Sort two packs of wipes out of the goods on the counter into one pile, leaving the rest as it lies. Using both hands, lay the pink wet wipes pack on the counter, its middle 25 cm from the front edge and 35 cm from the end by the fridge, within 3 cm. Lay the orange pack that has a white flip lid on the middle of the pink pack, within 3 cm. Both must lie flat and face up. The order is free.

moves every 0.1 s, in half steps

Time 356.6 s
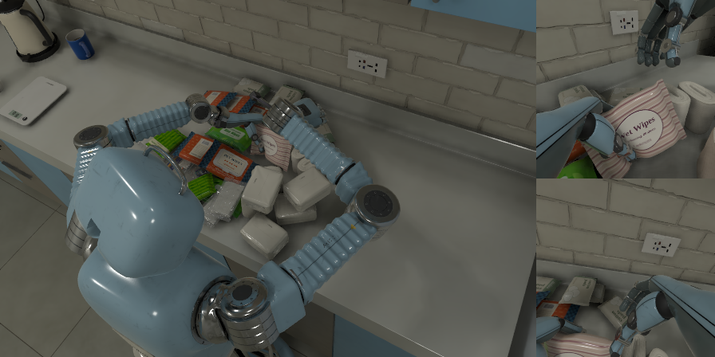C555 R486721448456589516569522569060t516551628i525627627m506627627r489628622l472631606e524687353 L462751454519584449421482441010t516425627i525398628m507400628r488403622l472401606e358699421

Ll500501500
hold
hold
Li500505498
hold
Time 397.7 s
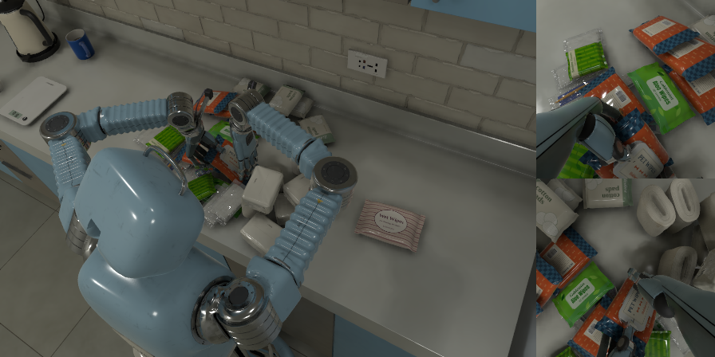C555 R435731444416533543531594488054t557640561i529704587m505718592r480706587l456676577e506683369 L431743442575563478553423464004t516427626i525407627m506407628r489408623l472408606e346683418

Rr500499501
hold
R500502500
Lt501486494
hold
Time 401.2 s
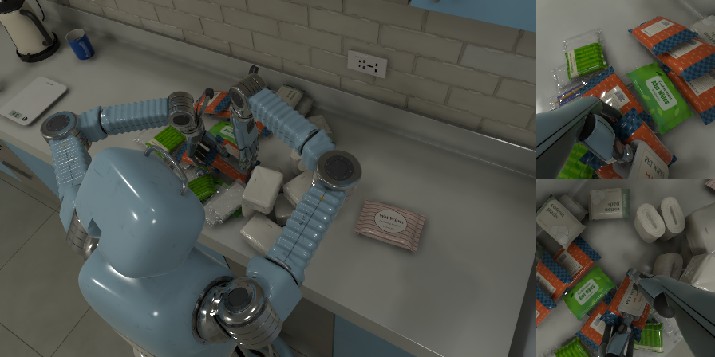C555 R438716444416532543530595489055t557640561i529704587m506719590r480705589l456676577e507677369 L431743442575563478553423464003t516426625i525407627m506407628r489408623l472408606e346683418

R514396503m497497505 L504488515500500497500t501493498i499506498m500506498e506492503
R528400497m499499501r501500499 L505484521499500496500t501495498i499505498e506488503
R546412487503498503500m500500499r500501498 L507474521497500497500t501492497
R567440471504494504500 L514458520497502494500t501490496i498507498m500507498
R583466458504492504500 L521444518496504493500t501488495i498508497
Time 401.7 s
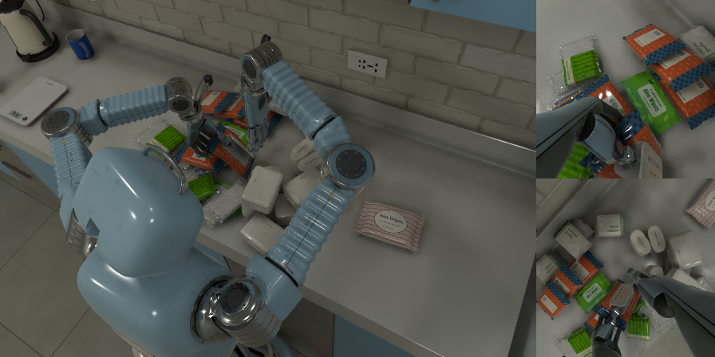C555 R450694440414530542529595491054t557640561i529704587m504717592r481706588l456676577e512666364 L434735448577559475550421465005t516428626i525406627m506408628r489408623l472408606e348681419

R590484451504492504500e571506438 L523438517494504492500t501487495i498509497m500507497
R591494449504492504500 L524434515494504492500t501486495i498510497m499508497
R590498448503490503500 L524430515494504489500t501486494i498510496
R590498448503490503500 L524426515494504489500
R590498448504490504500 L527424515494504489500
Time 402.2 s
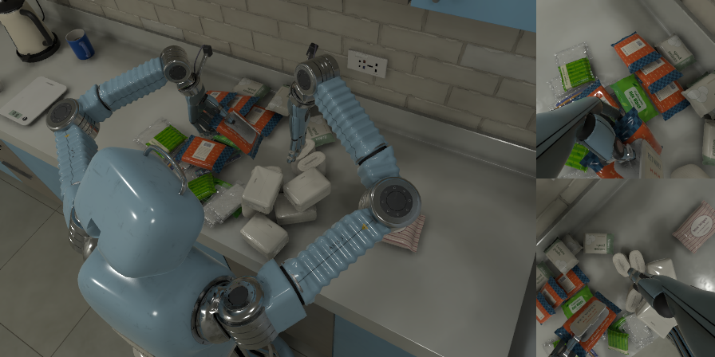C555 R475692426410525536526597497054t557640561i529704587m504717591r481706588l456676577e529669346 L440716452580551469542415469001t517425625i525407627m506407628r489409623l472408606e353676422

R591498449504490504500 L526430514493504490500
R591498449503492503500 L519446510496504493500
R590498448503492503500 L511466505497502494500
R587498448503492503500 L504484501
R587500448503492503500
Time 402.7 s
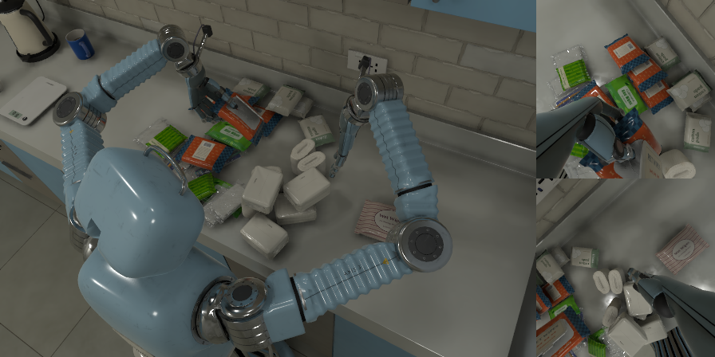C555 R499692411407521530523597503054t557640561i529704587m504717591r481706588l456676577e539673328 L444706454582546465537412471001t517424625i525407627m506407629r489409623l472408606e358673424

R588500446503490503500 L501498499501500499500
R588500446503492503500
R585502444504492504500
R584502442504492504500e509494453
R584502442503492503500
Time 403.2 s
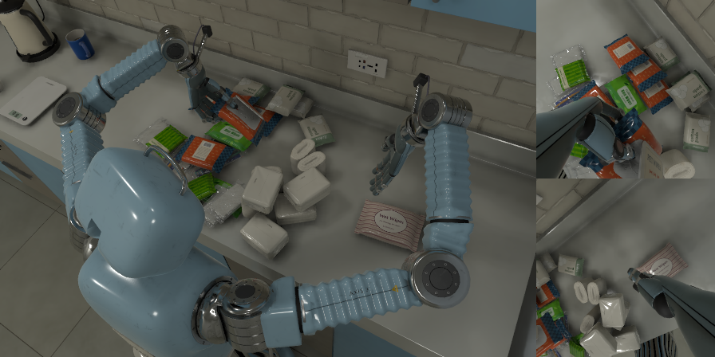C555 R523692395404516524519598509054t557640561i529704587m504717591r481706588l456676577e542673313 L444706454582546465537412471000t517424625i525407627m506407629r489409623l472408606e358673424

R583502441503492503500 L500498500
R583502441503492503500
R584504442503492503500
R584504442503492503500e498490490
R578504445503492503500e499480499
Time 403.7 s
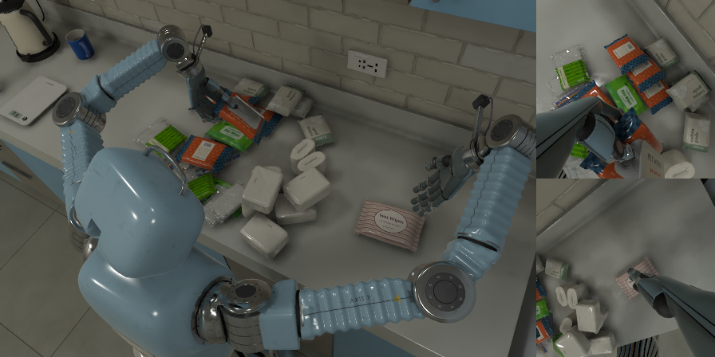C555 R546692378402513517515598513054t557640561i529704587m504717591r481706588l456676577e543672307 L444706454582546465537412471000t516424624i525406627m506407629r489409623l472408606e358673424

R569502452503494500500e497476506 Le500496500
R559502460501494501500e495470514 Lt501489496e499498501
R546502467501496501500e495466517
R535500475e496466518
R520500486501498499500e496474513
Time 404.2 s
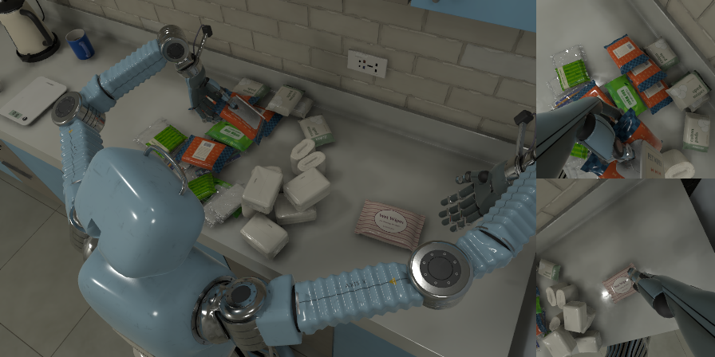C555 R560693369402511514513598516054t557640561i529704587m504717591r481706588l456676577e542664310 L444706454582546465537412471000t516424625i525407627m506407629r489409623l472408606e358673424

R507500496
hold
hold
hold
hold
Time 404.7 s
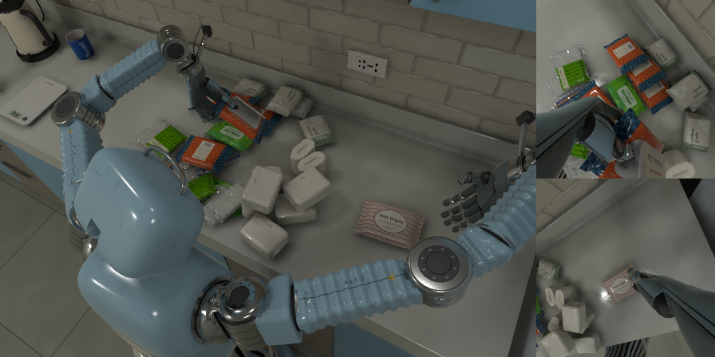C555 R560693369402511513513598516054t557640561i529704587m504717591r481706588l456676577e541663311 L444706454582546465537412471000t516423625i525407627m506407629r489409623l472408606e358673424

hold
hold
hold
hold
hold
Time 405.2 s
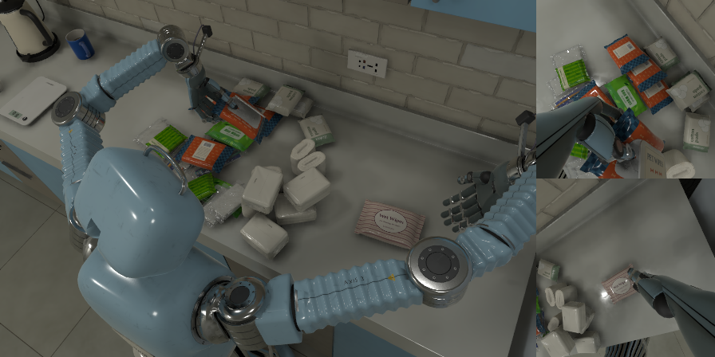C555 R560693369402511513513598516054t557640561i529704587m504717591r481706588l456676577e541663311 L444706454582546465537412471000t516423625i525407627m506407629r489409623l472408606e358673424

hold
hold
hold
hold
hold
hold
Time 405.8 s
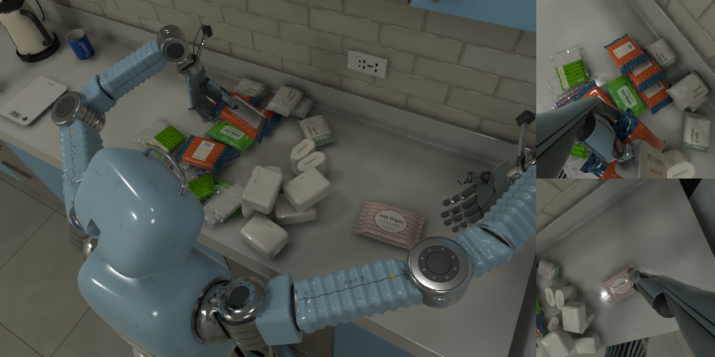C555 R560693369402511513513598516054t557640561i529704587m504717591r481706588l456676577e541663311 L444706454582546465537412471000t516423625i525407627m506407629r489409623l472408606e358673424

hold
hold
hold
hold
hold
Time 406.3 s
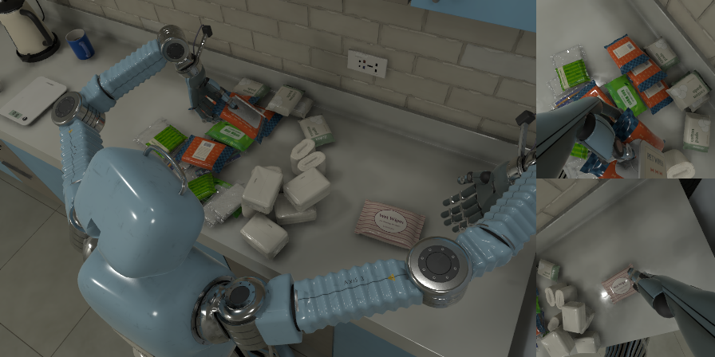C555 R560693369402511513513598516054t557640561i529704587m504717591r481706588l456676577e541663311 L444706454582546465537412471000t516423625i525407627m506407629r489409623l472408606e358673424

hold
hold
hold
hold
hold
hold
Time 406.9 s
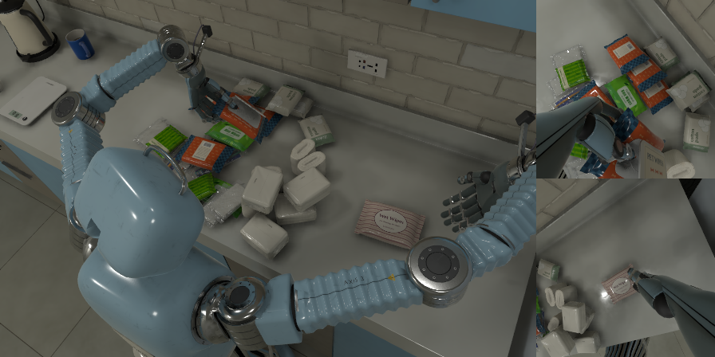C555 R560693369402511513513598516054t557640561i529704587m504717591r481706588l456676577e541663311 L444706454582546465537412471000t516423625i525407627m506407629r489409623l472408606e358673424

hold
hold
hold
hold
hold
hold
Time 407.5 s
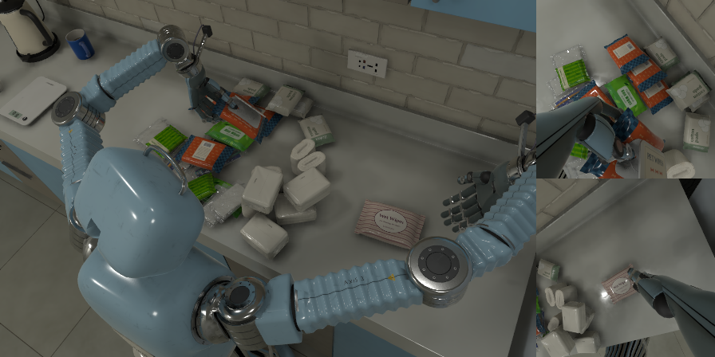C555 R560693369402511513513598516054t557640561i529704587m504717591r481706588l456676577e541663311 L444706454582546465537412471000t516423625i525407627m506407629r489409623l472408606e358673424

hold
hold
hold
hold
hold
hold
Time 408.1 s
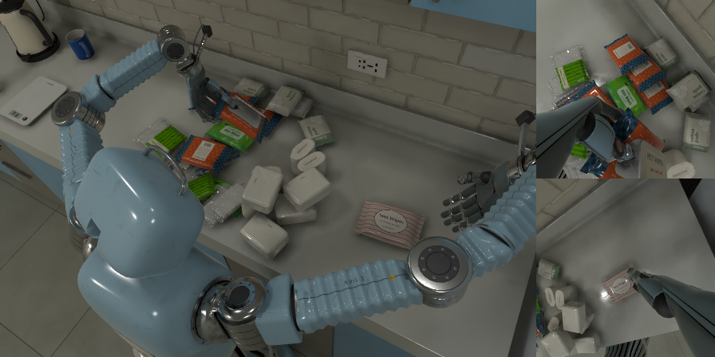C555 R560693369402511513513598516054t557640561i529704587m504717591r481706588l456676577e541663311 L444706454582546465537412471000t516423625i525407627m506407629r489409623l472408606e358673424

hold
hold
hold
hold
hold
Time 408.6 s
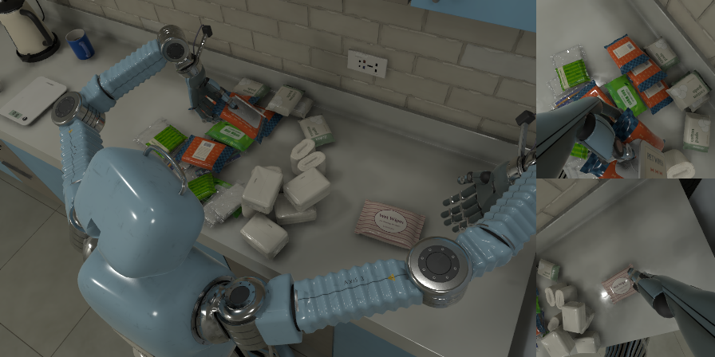C555 R560693369402511513513598516054t557640561i529704587m504717591r481706588l456676577e541663311 L444706454582546465537412471000t516423625i525407627m506407629r489409623l472408606e358673424

hold
R500500497 L513498493
R499504496501502499500 L529500484500502497500
R499508496503504497500 L553500471501504496500
R498512493506506497500 L573500459501504496500
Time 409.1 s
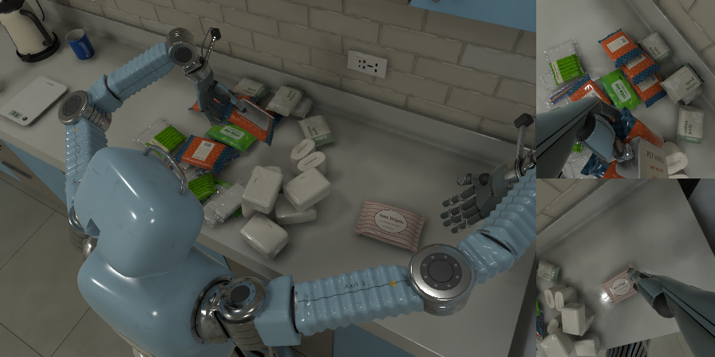C555 R559694368402512515515597518054t557640561i529704587m504717591r481706588l456676577e542663308 L452706449582544464535411470000t516423625i525406627m506407629r489409623l472408606e361673425

R497516489506508497500 L584502453501506493500
R497520486507508496500 L590502451501506493500
R494522486508510494500 L590502448501506493500
R493524485510512493500 L590500451501506493500
R493524482510512493500 L590500451500506492500
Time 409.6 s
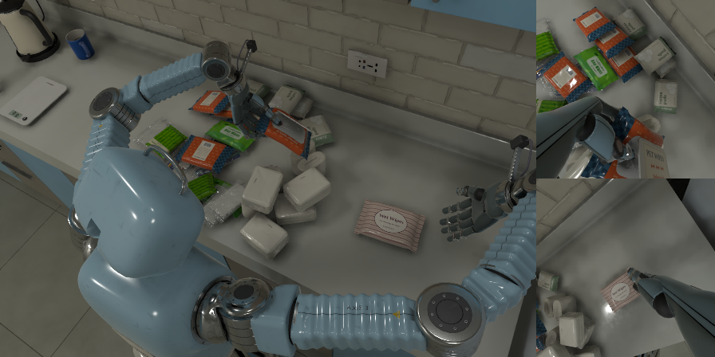C555 R558701365404516525522595524054t557640561i529704587m504717591r481706588l456676577e541663292 L477707435582540460528410467000t516424625i525406627m506407629r489409623l472408606e378676428

R493524482510512493500 L590500451500506492500
R493524485508512494500 L590502451503506491500
R494522486508510494500 L588502449503506491500e572498495
R494518489507508496500 L587502451501506493500
R496512490504506496500 L588500452501506493500
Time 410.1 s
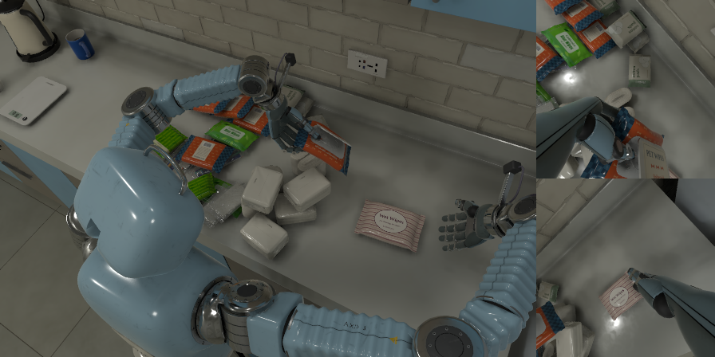C555 R556707362408518535529591529054t557640561i529704587m504717591r481706588l456676577e537661278 L502708421582535455520408465000t516424625i525406627m506407629r489409623l472408606e399677427

R498508493503506497500 L590502451501504493500
R499504496 L590500451501504493500
R499502499 L588502449501506490500
L586504449501506490500
L580512449501504493500
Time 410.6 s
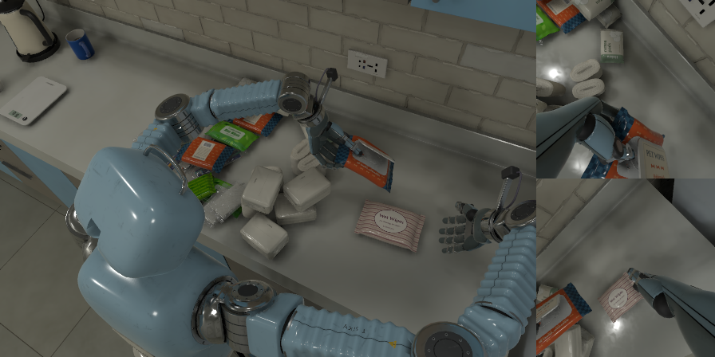C555 R556708362409518537530591529054t557640561i529704587m504717591r481706588l456676577e536660276 L526709407582530451513408464000t516424625i525406627m506407629r489409623l472408606e420678420

L573520448501504496500e562502465
L561534448501504496500e550508468
L550544448500502494500
L536552451501500496500
L525558454
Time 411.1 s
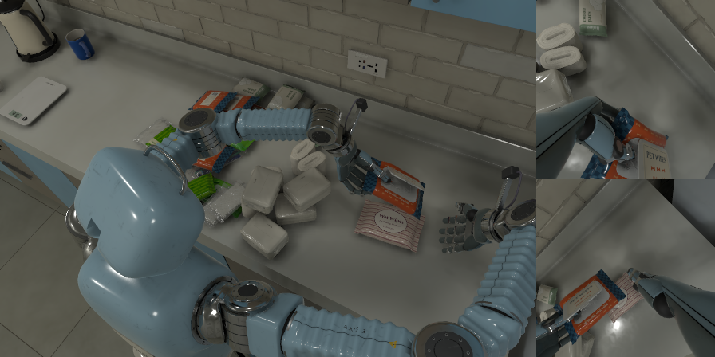C555 R556708362409518537530591529054t557640561i529704587m504717591r481706588l456676577e536660276 L540721393581529449509408463000t516424625i525407627m506407629r489409623l472408606e433682411

R499500499 L518560456
L511560460
L507548467499502499500
L504536473
L503522486
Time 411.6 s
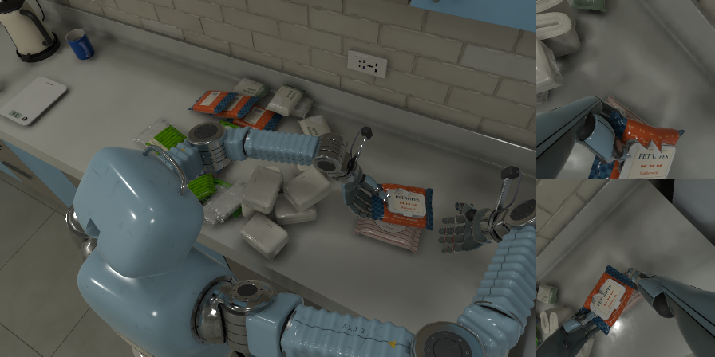C555 R556708362409518537530591529054t557640561i529704587m504717591r481706588l456676577e536660276 L543733385581527449508407463000t515423625i525408627m506407629r489408623l472408606e436690407

R500500500
R499498501
L497500500
hold
R500500500
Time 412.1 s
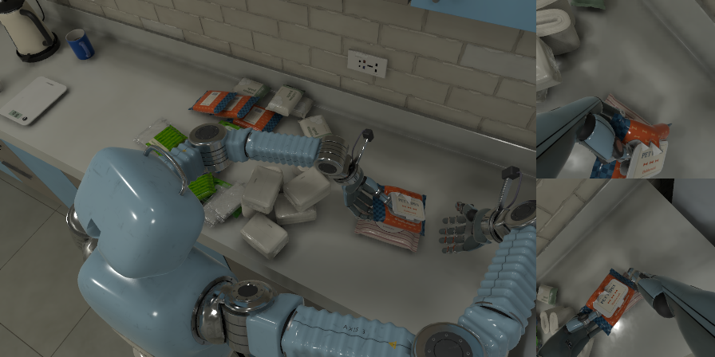C555 R556708362409518537530591529054t557640561i529704587m504717591r481706588l456676577e536660276 L543734384581528449508408463000t516424625i525408627m506407629r489409623l472408606e437691407

hold
hold
L500498500
hold
hold
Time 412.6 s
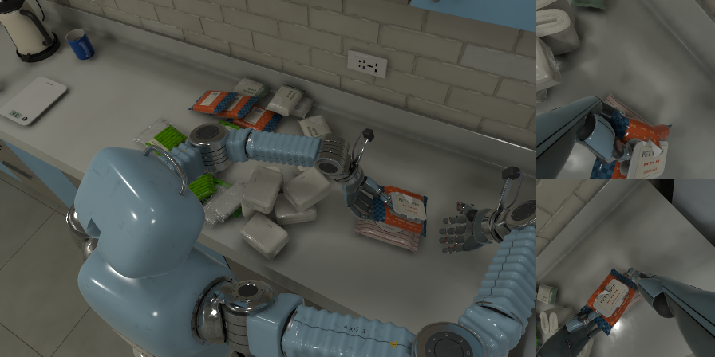C555 R556708362409518537530591529054t557640561i529704587m504717591r481706588l456676577e536660276 L544734384581528449508408463000t516424625i525408627m506407629r489409623l472408606e437691406

hold
hold
L497500500
hold
hold
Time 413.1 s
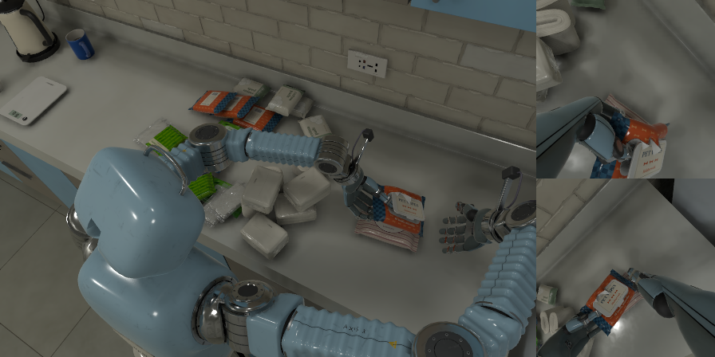C555 R556708362409518537530591529054t557640561i529704587m504717591r481706588l456676577e536660276 L543734384581528449508408463000t516424625i525408627m506407629r489409623l472408606e437691407

hold
hold
hold
hold
hold
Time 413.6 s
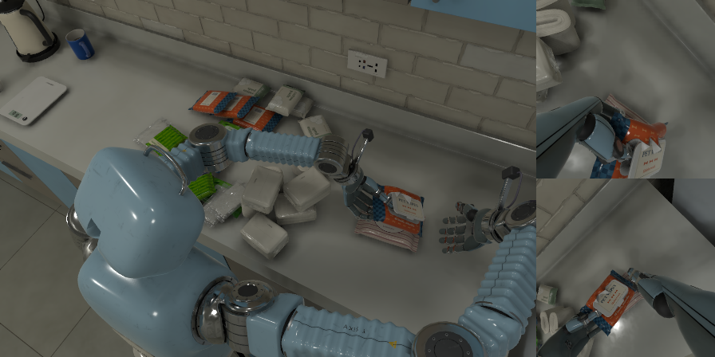C555 R556708362409518537530591529054t557640561i529704587m504717591r481706588l456676577e536660276 L543734384581528449508408463000t516424625i525408627m506407629r489409623l472408606e437691407

hold
hold
hold
hold
R497498500
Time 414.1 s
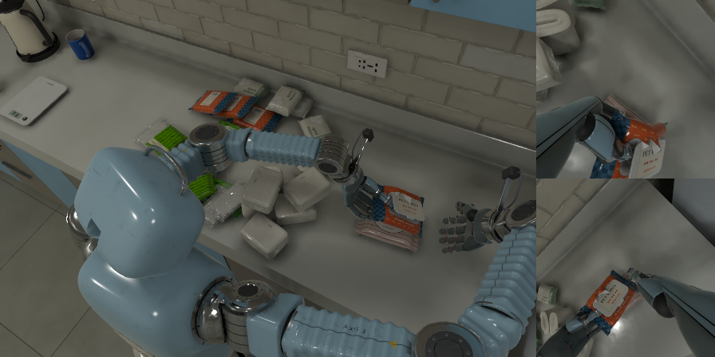C555 R556708362409518537530591529054t557640561i529704587m504717591r481706588l456676577e536660276 L543734384581528449508408463000t516424625i525408627m506407629r489409623l472408606e437691407

hold
hold
hold
hold
hold
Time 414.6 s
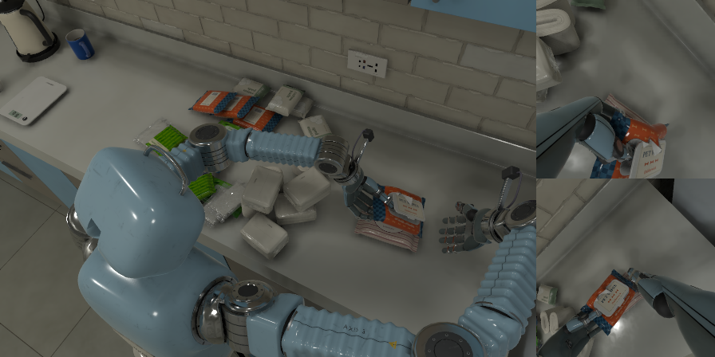C555 R556708362409518537530591529054t557640561i529704587m504717591r481706588l456676577e536660276 L543734384581528449508408463000t516423625i525408627m506407629r489409623l472408606e437691406

hold
hold
hold
hold
hold
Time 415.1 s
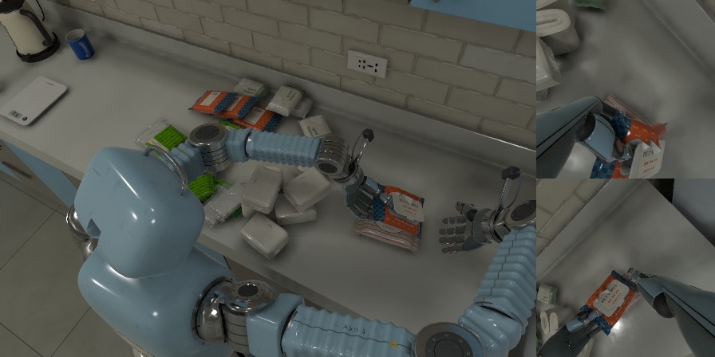C555 R556708362409518537530591529054t557640561i529704587m504717591r481706588l456676577e536660276 L543734384581528449508408463000t516424625i525408627m506407629r489409623l472408606e437691406

hold
hold
hold
hold
hold
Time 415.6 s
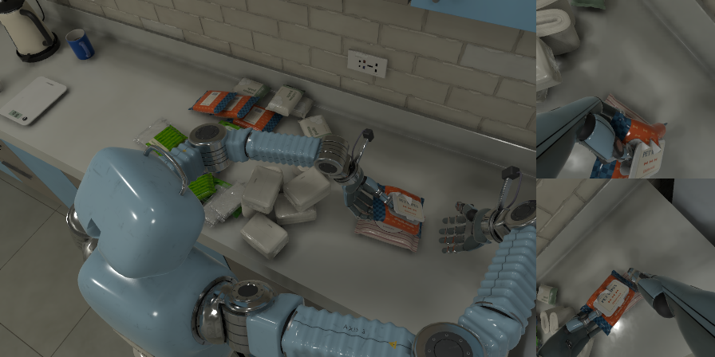C555 R556708362409518537530591529054t557640561i529704587m504717591r481706588l456676577e536660276 L543734384581528449508408463000t516423625i525408627m506407629r489409623l472408606e437691406

hold
hold
hold
hold
hold
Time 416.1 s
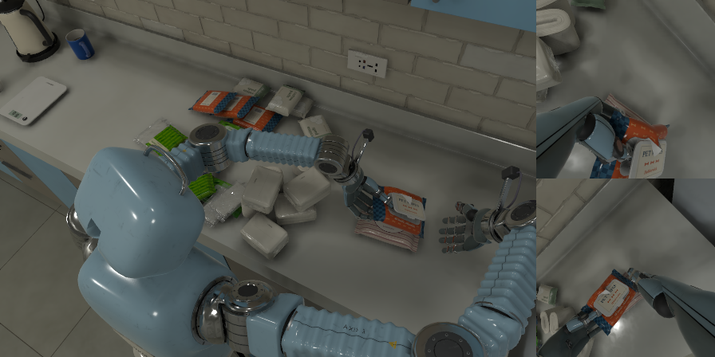C555 R556708362409518537530591529054t557640561i529704587m504717591r481706588l456676577e536660276 L543734384581528449508408463000t516423625i525408627m506407629r489409623l472408606e437691406

hold
hold
hold
hold
hold
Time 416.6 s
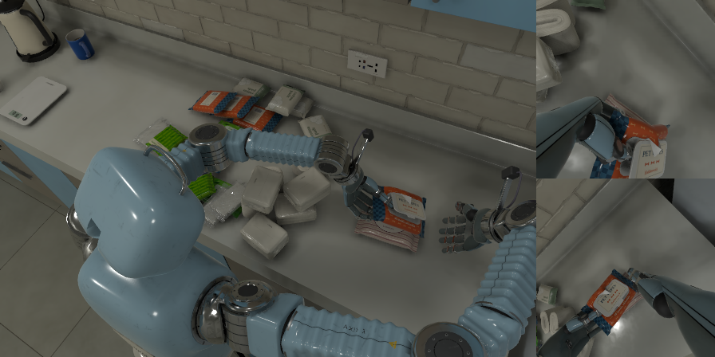C555 R556708362409518537530591529054t557640561i529704587m504717591r481706588l456676577e536660276 L543734384581528449508407463000t516423625i525408627m506407629r489409623l472408606e437691407

hold
hold
hold
hold
hold
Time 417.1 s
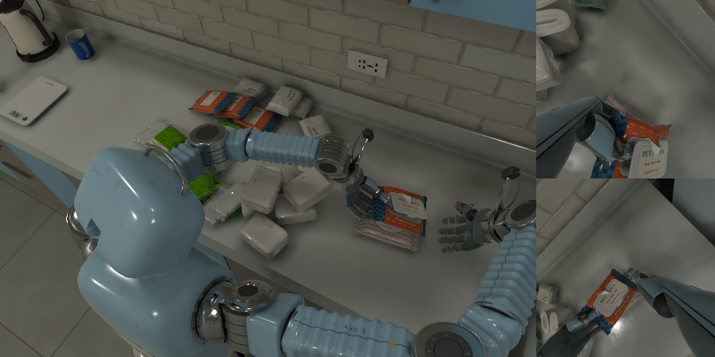C555 R556708362409518537530591529054t557640561i529704587m504717591r481706588l456676577e536660276 L543734384581528449508407463000t516423625i525408627m506407629r489409623l472408606e437691407

hold
hold
hold
hold
hold
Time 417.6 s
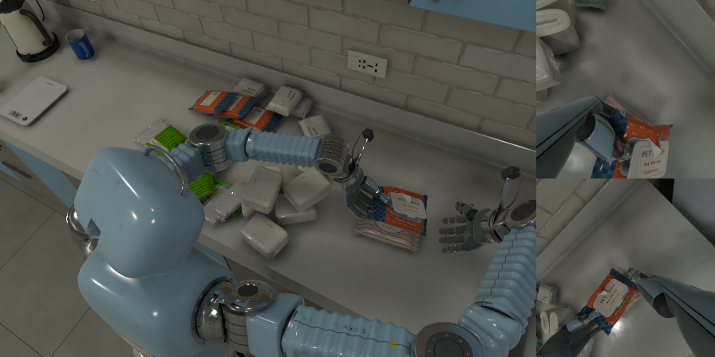C555 R556708362409518537530591529054t557640561i529704587m504717591r481706588l456676577e536660276 L543734384581528449508407463000t516423625i525408627m506407629r489409623l472408606e437691407

hold
hold
hold
hold
hold
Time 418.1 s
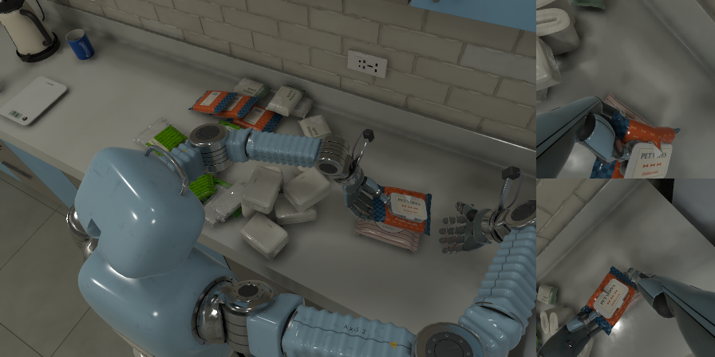C555 R556708362409518537530591529054t557640561i529704587m504717591r481706588l456676577e536660276 L543734384581528449508408463000t516423625i525408627m506407629r489409623l472408606e437691406

hold
hold
hold
hold
hold
